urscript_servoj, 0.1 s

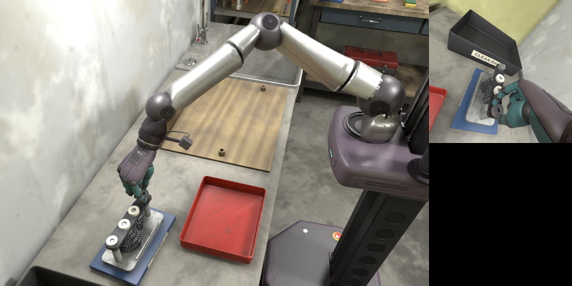R joints 11 70 60 69 -42 37 -28, 643 294 990, 0 0 -100, 42 91 0, 4, tips 1 32 125, 29 57 125, 7 45 70, -10 41 62, -22 41 56. Torso joints 772. Base. Camera 357 810 1697, 13 -72 -68, -98 -20 1
servoj([0.1928, 1.2208, 1.0551, 1.2087, -0.7359, 0.6463, -0.4862])
rq_move(246)
set_thumb([0.001, 0.032, 0.125])
set_index([0.029, 0.057, 0.125])
set_middle([0.007, 0.045, 0.070])
set_ring([-0.010, 0.041, 0.062])
set_little([-0.022, 0.041, 0.056])
set_torso([0.772])
set_base([0.000, 0.000, 0.0000])

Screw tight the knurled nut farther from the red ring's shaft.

rq_move(255)
set_thumb([0.013, 0.040, 0.123])
set_index([0.023, 0.050, 0.121])
